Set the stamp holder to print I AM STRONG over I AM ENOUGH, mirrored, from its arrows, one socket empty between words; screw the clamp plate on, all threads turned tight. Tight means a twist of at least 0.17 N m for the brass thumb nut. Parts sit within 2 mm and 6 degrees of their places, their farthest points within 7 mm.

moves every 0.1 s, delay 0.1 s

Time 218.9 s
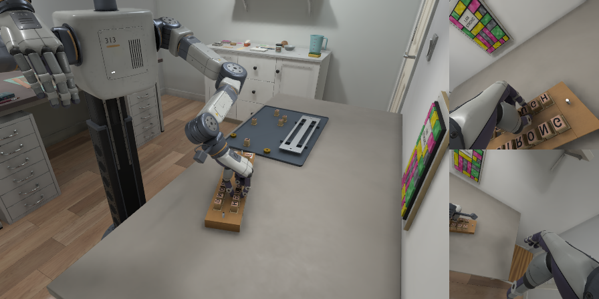C531 R423545378500600500573500431096t515488623i521606624m504606625r487607622l472604602e332536389 L511634412500600500401500517006t516468624i516440625m507455563r490457556l478458551e507574497

Lt500501500i500499500
L500501500t500502500i500497500
Lt500504500i500496500
Lt500506500i500493500m500500502r500502502l500501501
Lm500501507r500502506l501502505
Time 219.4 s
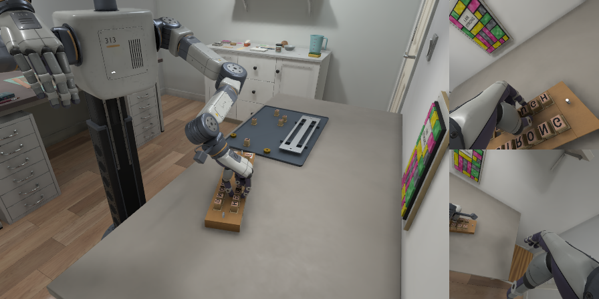C531 R423545378500600500573500431096t515488623i521606624m504606625r487607622l472604602e332536389 L511634412500600500401500517013t516473624i516435626m507455563r490458556l478458551e507574497

Lt499502500m500502508r500500505l500501503
Li499499500m499501508r500500503l501501505
L500492500r500500502l501501504
L500482500r500500502e505489500
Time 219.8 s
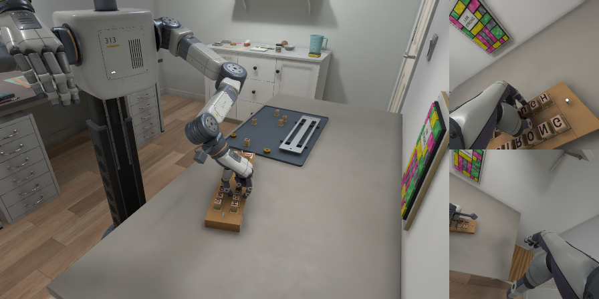C531 R423545378500600500573500431096t515488623i521606624m504606625r487607622l472604602e332536389 L511633412500600500401500517016t515475624i515431626m506457573r490459562l479460557e507573497

L504473505500501500500m500500502r500500502l500501502e511485505
L508469513r500500502e516484512
L517474526500502500500r500500502l500500501
L526483538500503500500r500500502
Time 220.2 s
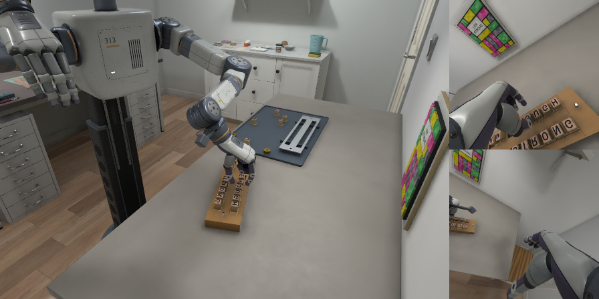C531 R423545378500600500573500431096t515488623i521606624m504606625r487607622l472604602e332536389 L515621418501600500402501519016t515475624i515431626m506457574r490459565l478461559e514567503

L532493548500504501500
L534498552500504501500r500501501e526494557
L534501553501504500500e522492559
L535500553501504500500e517491561
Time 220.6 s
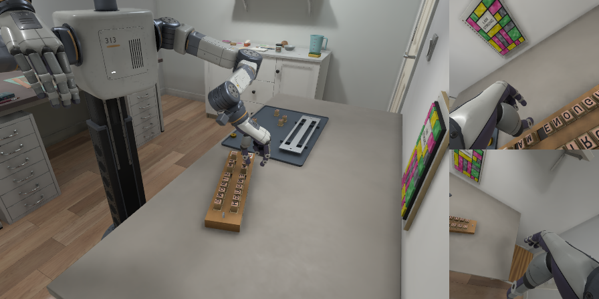C531 R423545378500600500573500431096t515488623i521606624m504606625r487607622l472604602e332536389 L529619439500600500403500524016t515475624i515431626m506457574r490460566l478461559e525565527

L534500552500505500500e511493561
L535500552500504500500e507490562
L535500553500504500500
L535500553500504500500
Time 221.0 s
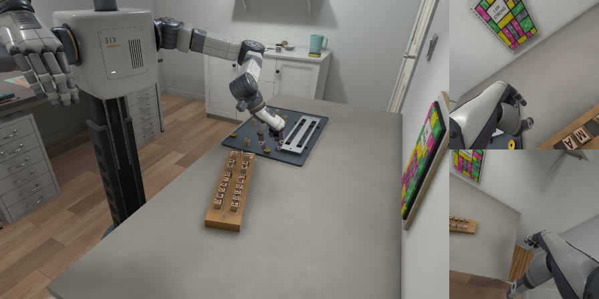C531 R423545378500600500573500431096t515488623i521606624m504606625r487607622l472604602e332536389 L544619462500600500405500531016t515475624i515431626m506457574r490460566l479461559e528561553

L534500553500504500500
L534500552500504500500
L534500552500504500500e488485548
L535500553500504500500e486483545
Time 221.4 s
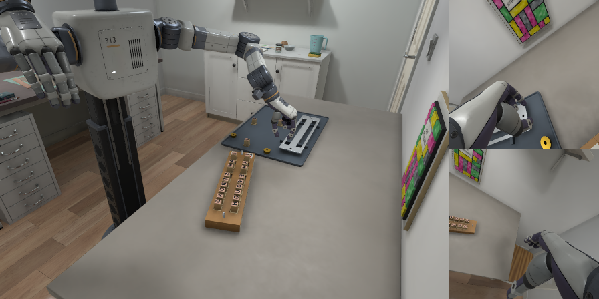C531 R423545378500600500573500431096t515488623i521606624m504606625r487607622l472604602e332536389 L559619485500600500407500537016t515475624i515431626m506457574r490460566l479461559e525556576

L535500553500505500500
L536500554500505500500
L536500554500504500500
L535501552500504500500
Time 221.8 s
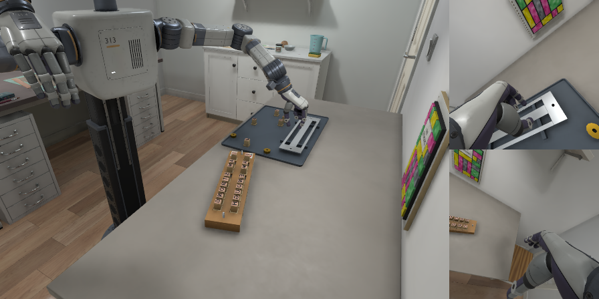C531 R423545378500600500573500431096t515488623i521606624m504606625r487607622l472604602e332536389 L574619507500600500410500543016t515475624i515431626m506457574r490460566l479461559e518551591

L531506548500504500500
L526512540500503500500
L518518527
L510523515501501500500
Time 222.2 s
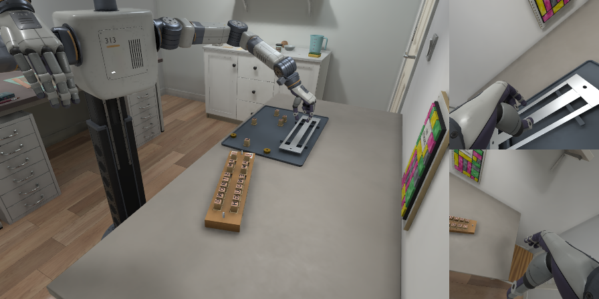C531 R423545378500600500573500431096t515488623i521606624m504606625r487607622l472604602e332536389 L586624524500600499412500547016t515475624i515431626m506457574r490460566l479461559e514549597

L504521506
L501514501
L500506499
hold
